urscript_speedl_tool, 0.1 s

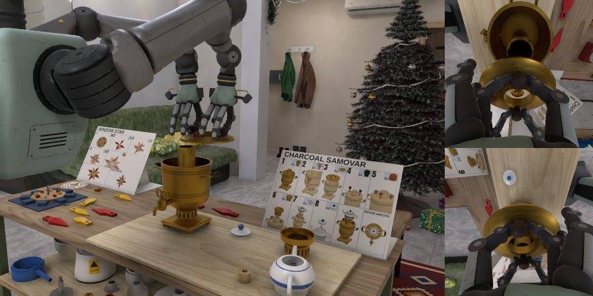R 2 174 1212, -7 100 5, -55 0 -84, 17, tips 0 -18 144, 23 78 145, 0 16 146, -23 78 145. L -97 175 1272, 10 99 -6, 55 0 83, 17, tips 0 19 144, 23 -78 145, 0 -16 146, -23 -78 145. Base. Camera 536, 0 19 98, 100 -1 0

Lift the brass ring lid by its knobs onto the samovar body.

speedl(in_tool([-0.125, 0.001, 0.029, 0.00, 0.00, 0.00]), a=5) # right
rq_move(251) # right
set_thumb([0.000, 0.000, 0.000]) # right
set_index([0.000, 0.000, 0.000]) # right
set_middle([0.000, 0.000, 0.000]) # right
set_ring([0.000, 0.000, 0.000]) # right
speedl(in_tool([0.136, 0.002, 0.008, 0.00, 0.00, 0.00]), a=5) # left
rq_move(250) # left
set_thumb([0.000, 0.000, 0.000]) # left
set_index([0.000, 0.000, 0.000]) # left
set_middle([0.000, 0.000, 0.000]) # left
set_ring([0.000, 0.000, 0.000]) # left
set_base([0.000, 0.000, 0.00])
